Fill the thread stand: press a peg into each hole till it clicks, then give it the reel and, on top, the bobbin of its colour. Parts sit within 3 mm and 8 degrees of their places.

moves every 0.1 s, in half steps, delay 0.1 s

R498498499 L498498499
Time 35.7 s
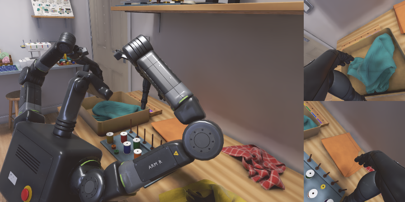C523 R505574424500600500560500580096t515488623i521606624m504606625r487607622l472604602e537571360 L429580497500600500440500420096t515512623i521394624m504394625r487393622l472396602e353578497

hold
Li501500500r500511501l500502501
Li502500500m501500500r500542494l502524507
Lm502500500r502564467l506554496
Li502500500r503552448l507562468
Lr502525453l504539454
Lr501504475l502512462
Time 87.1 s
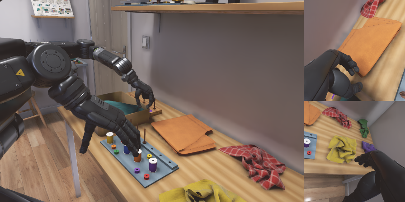C523 R480573351500600500599500514096t515488623i521606624m504606625r487607622l472604602e407538286 L495606483500600500400500495023t515472625i523434625m506434625r490459566l479461560e414546537

L504500384e566506438
L505500387e563506434
L505502391e562506429
L504510406e552510435
L502516426500498500500e539512446
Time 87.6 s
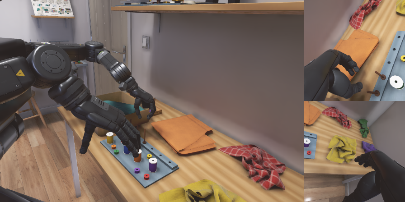C523 R480574351500600500599500514096t515488623i521606624m504606625r487607622l472604602e407538286 L496607456500600500400500495023t515472625i523434625m506434625r490459566l479461560e429547521

L500520454
L499520477
hold
L498504499
hold
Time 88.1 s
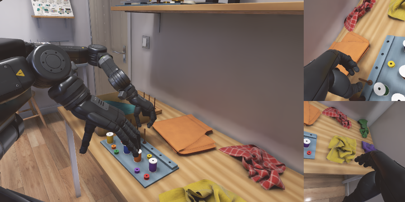C523 R480573351500600500599500515096t515488623i521606624m504606625r487607622l472604602e407538286 L497612449500600500400500494023t515472625i523434625m506434625r490459566l479461560e432550516

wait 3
L498498504
hold
hold
L496498503
hold
hold
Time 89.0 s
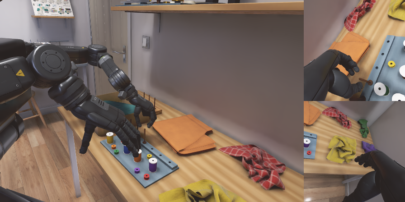C523 R480573351500600500599500514096t515488623i521606624m504606625r487607622l472604602e407538286 L497612449500600500400500494023t515472625i523434625m506434625r490459566l479461560e432550516

L497520501t500496499i500501500m500502500
L496540503t500493499i500504500m500504500
L496550503t500494500m500504500
L498538504i500504500m500505500
L499522502t500497500i500504500m500505500
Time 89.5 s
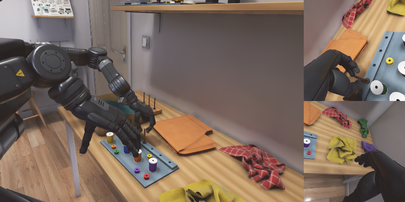C523 R480573351500600500599500514096t515488623i521606624m504606625r487607622l472604602e407538286 L497620449500600500400500494013t515466624i523438625m506439625r490459566l479461560e432555515

Lt500496500i500504500m500505500
Lt500496500i500504500m500505500
Lt500496500i500504500m500505500
Lt500496500i500504500m500505500
Lt500496500i500504500m500505500
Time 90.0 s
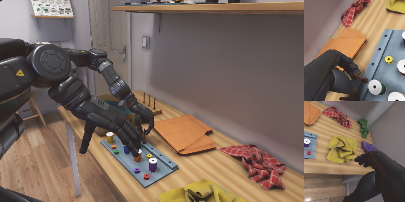C523 R480573351500600500599500514096t515488623i521606624m504606625r487607622l472604602e407538286 L497621449500600500400500494001t515461624i523444625m506447625r490459566l479461560e432555515

Lt500496500i500504500m500503500
L499490502t500499500i500502500m500501500
L499476502t500499499i500500499l500500499
L497460501r500500499e500474504
L497446501t500497499i500501499m500501499e499468506
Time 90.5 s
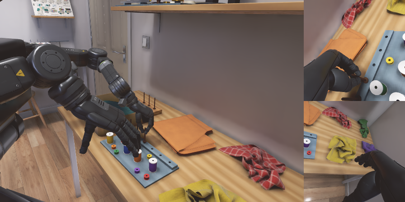C523 R480573351500600500599500514096t515488623i521606624m504606625r487607622l472604602e407538286 L497617449500600500400500494000t515460624i524445625m506449626r490459566l479461559e432553515

L496426507i500501500e496458511
L497406519e491450520
L495406543m500501500e477450538
L490428577e459462558
L485456601e443478571
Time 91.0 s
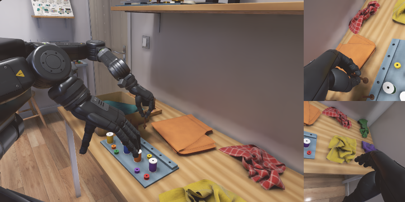C523 R480573351500600500599500514096t515488623i521606624m504606625r487607622l472604602e407537286 L496598457500600500400501494000t515458624i524445625m506449625r490459565l479461559e427543522

L484478617e435490574
L485490619500498500500e429496571
L485496619e429502563
L485496619e427502558
L485496619e429502550
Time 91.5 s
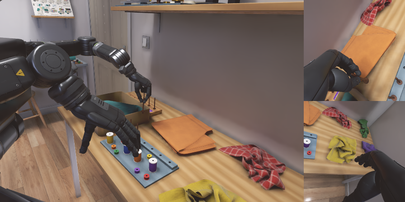C523 R480573351500600500599500514096t515488623i521606624m504606625r487607622l472604602e407537286 L492595486500600500400500493000t515458624i524445625m506449625r490459565l479461559e410542539

L485498619500498500500e427502546
L486496620e430502539
L486496618e433502534
L485496619e439502528
L485496619500498500500e447502521
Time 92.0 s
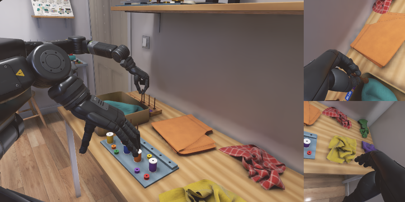C523 R480573351500600500599500514096t515488623i521606624m504606625r487607622l472604602e407538286 L489595515500600500400500493000t515458624i524445625m506449625r490459565l479461559e394542549

L486496618e451504519
Re500496500 L486496618e457502515
L485498619
L487492619500498500500
L484498617
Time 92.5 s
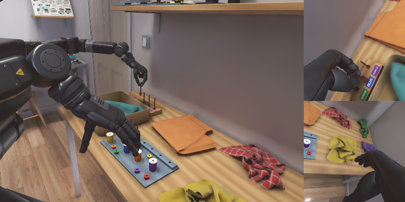C523 R480573351500600500599500515096t515488623i521606624m504606625r487607622l472604602e407537286 L486594544500600500400500491000t515458624i524445625m506449625r490459565l479461559e384543552

L487502616
L487512616
L488532601
L491560575
L494574545e514518496
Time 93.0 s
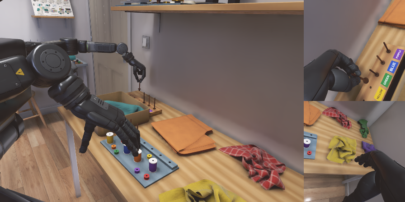C523 R480573351500600500599500514096t515488623i521606624m504606625r487607622l472604602e407537286 L483600570500600499400500491000t515458624i524445625m506449625r490459565l479461559e383546552

L497574519e509516496
L498558504
L499542497
L499522497
hold
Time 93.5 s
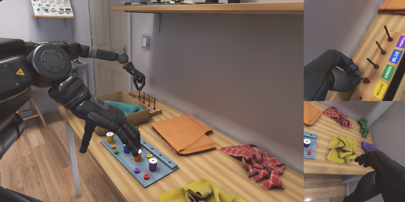C523 R480573351500600500599500514096t515488623i521606624m504606625r487607622l472604602e407537286 L483614573500600500400500491000t515458624i524445625m506449625r490459565l479461559e385550551

hold
L500496500
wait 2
L502500501
L502502501
L502504501
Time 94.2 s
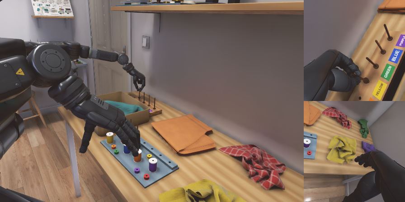C523 R480573351500600500599500514096t515488623i521606624m504606625r487607622l472604602e407537286 L483615573500600500400500491000t515458624i524445625m506449625r490459565l479461559e386550551

L500506500
L500508500
L498508499
hold
hold
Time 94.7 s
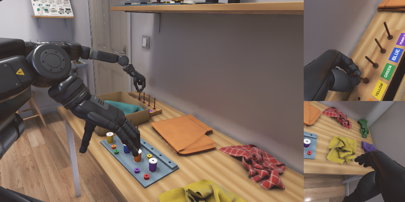C523 R480573351500600500599500514096t515488623i521606624m504606625r487607622l472604602e407537286 L483617573500600500400500491000t515458624i524445625m506449625r490459565l479461559e386551551

hold
hold
hold
L499498497
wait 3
L494500499
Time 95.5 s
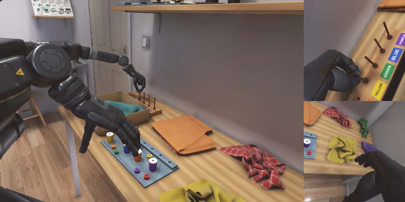C523 R480573351500600500599500514096t515488623i521606624m504606625r487607622l472604602e407537286 L483617573500600500400500491000t515458624i524445625m506449625r490459565l479461559e386551551

L490504497
L492518498
L496534500
L500544500
L498542499
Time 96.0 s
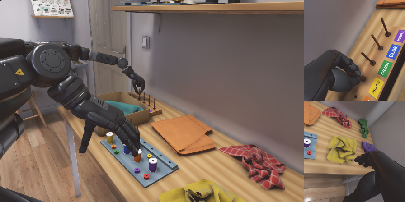C523 R480573351500600500599500514096t515488623i521606624m504606625r487607622l472604602e407537286 L482622573500600500400500491000t515458624i524446625m506450625r490459565l479461559e386553551

L498534499
L498528499
L498526499
L496526500
L493528501
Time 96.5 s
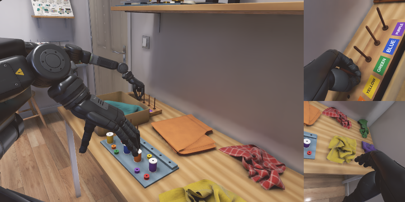C523 R479573351500600500599500514096t515488623i521606624m504606625r487607622l472604602e407537286 L482629573501600500400501491000t515458624i524447625m506451624r490459565l479461559e387556550

L492532502
L492528502
L490526501
L493518501500500504500
L496510500
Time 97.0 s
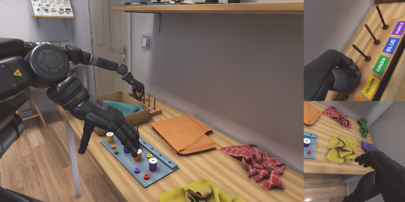C523 R479573351500600500599500514096t515488623i521606624m504606625r487607622l472604602e407537286 L482630573502600500401502490000t515458624i524447624m506451624r490459565l479461559e387557550

L496508500
hold
hold
hold
L496496500t500501500i500499501m500498501
L496480500t500506501i500494501m500492501e494482503
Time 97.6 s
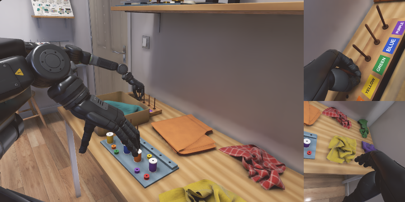C523 R479573351500600500599500514096t515488623i521606624m504606625r487607622l472604602e407537286 L481630573501600500400501490000t515458624i524446625m506450625r490459565l479461559e387556550

L497454501t500512501i501490501m500486501r500500501l500500501
L498424499t500513500i501490500m500486500
L498404492i500492500
L499396481i499496500
L504420447i499499500
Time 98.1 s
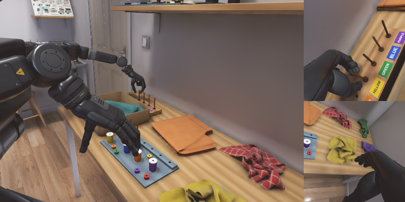C523 R480573351500600500599500514096t515488623i521606624m504606625r487607622l472604602e407537286 L481613571500600500400500490023t515472624i524434626m506434626r490460566l478461560e383549552

L505450412
L507480387e492486502
L507492383500498500500e500488500
L506498380e513492498
L506498380
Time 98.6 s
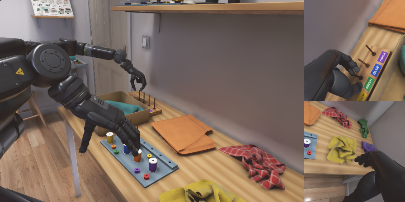C523 R480573351500600500599500514096t515488623i521606624m504606625r487607622l472604602e407537286 L483606546501600500401501490023t515472624i524434626m506434626r490460566l478461560e381546553

L506498380
L508498381
L506500380499498502500
L507500383e554498481
L507498383
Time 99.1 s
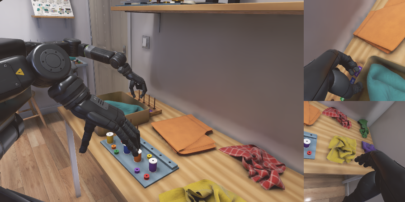C523 R480573351500600500599500514096t515488623i521606624m504606625r487607622l472604602e407537286 L484606517500600500401500489023t515472624i524434626m506434626r490460566l478461560e390546550

L506498380
L506500380
L505500382
L506498385498498499500e571502457
L505498382e576500448
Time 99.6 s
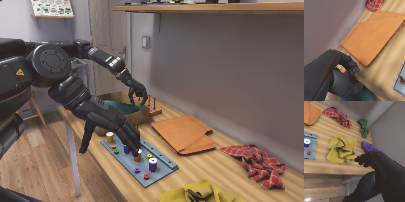C523 R480573351500600500599500514096t515488623i521606624m504606625r487607622l472604602e407537286 L486606488500600500401500488023t515472624i524434626m506434626r490460566l478461560e406547542

L506500385e574502445
L506504389500500500500e572508439
L505510407e561510442
L502516426
L500520454
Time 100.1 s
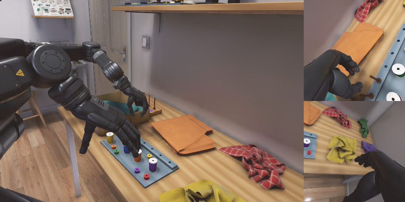C523 R480574351500600500599500514096t515488623i521606624m504606625r487607622l472604602e407537286 L488608463500600500401500487023t515472624i524434626m506434626r490460566l478461560e422549528

L499520477
L499514493
hold
hold
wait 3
L497498505
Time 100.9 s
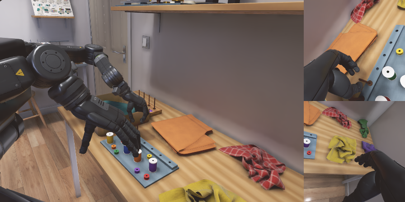C523 R480573351500600500599500514096t515488623i521606624m504606625r487607622l472604602e407537286 L488611460500600500401500488023t515472624i524434626m506434626r490460566l478461560e424551526

hold
hold
hold
L497520501t500498500i500504500m500503500
L497542501t500495500i500506500m500505500
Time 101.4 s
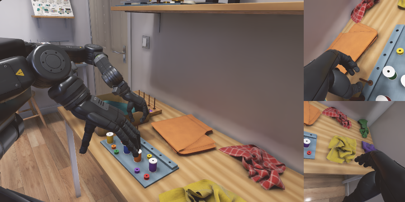C523 R480573351500600500599500514096t515488623i521606624m504606625r487607622l472604602e407537286 L488612460500600500401500488022t515472624i524435626m506434626r490460566l478461560e424551526

L495550502i500506500m500505500
L496538503t499496500i500506499m500506499
L499522502t499496500i500506499m500506499
Li500506500m500505500
Lt500496500m500504500
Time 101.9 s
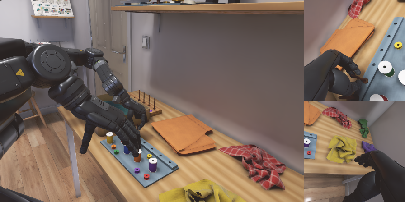C523 R480573351500600500599500514096t515488623i521606624m504606625r487607622l472604602e407537286 L488621460500600500401500488006t515465624i524444625m506443625r490460566l478461560e424556525

Lt500496500i500505500m500504500
Lt500496500m500505500
Lt500496500
Lt500496500
L497490501t500499500m500500499
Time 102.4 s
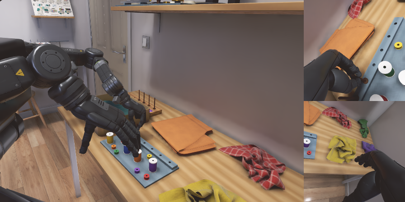C523 R480573351500600500599500514096t515488623i521606624m504606625r487607622l472604602e407537286 L488621460500600500401500488000t515461625i524449625m506449625r490460566l478461560e424556525

L497476501r500500499l501500499e502482501
L499460502
L499446502t500498499i500503499m500501500
L496428507
L496406516
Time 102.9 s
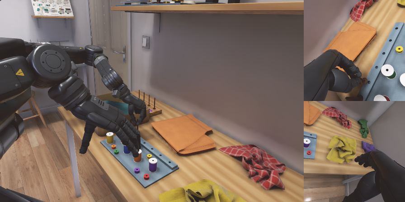C523 R480573351500600500599500514096t515488623i521606624m504606625r487607622l472604602e407537286 L488611460500600500401500488000t515460624i524450625m506448625r490460565l479461559e424551526

L493406542i499501500e474448531
L489426574500498500500e456456547
L487454602e434474562
L485480615e424492563
L486490620
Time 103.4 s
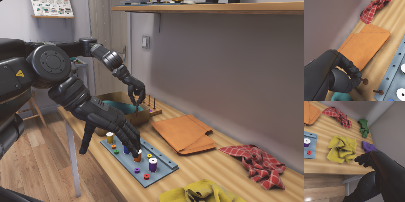C523 R480573351500600500599500515096t515488623i521606624m504606625r487607622l472604602e407537286 L486595478501600500401500487000t515460624i524450625m506449625r490460565l479461559e412542538

L485498619
L486498618500498500500
L486498618
L485498619e425496532
L486498618500498500500
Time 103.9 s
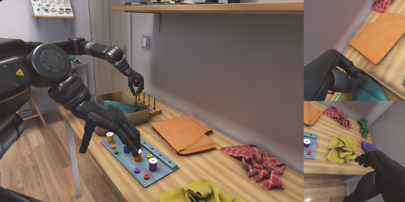C523 R480573351500600500599500514096t515488623i521606624m504606625r487607622l472604602e407537286 L482595508500600500401500486000t515460624i524450625m506449625r490460565l479461559e392543549

L487498619
L486500618
L486498618
L486498618502498501500
L487498616
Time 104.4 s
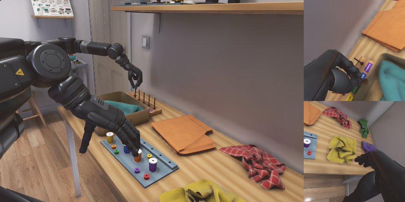C523 R480573351500600500599500514096t515488623i521606624m504606625r487607622l472604602e407537286 L479595537500600500401500485000t515460624i524450625m506449625r490460565l479461559e379544553

L486498618
L486496618
L486496618501498498500
L487502616e499496502
L487510616
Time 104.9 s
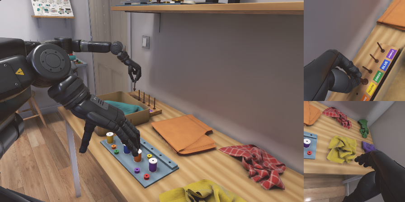C523 R480573351500600500599500514096t515488623i521606624m504606625r487607622l472604602e407537286 L476595566500600500401500483000t515460624i524450625m506449625r490460565l479461559e374544554

L489528603l500500499
L491554579500500500500
L494570552
L497572526
L499558506
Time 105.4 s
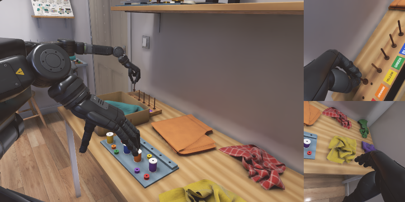C523 R480573352500600500599500514096t515488623i521606624m504606625r487607622l472604602e407537286 L474608584500600499401500483000t515460624i524450625m506449625r490460565l479461558e379548553

L498540499
L499520497
L499508497
hold
hold
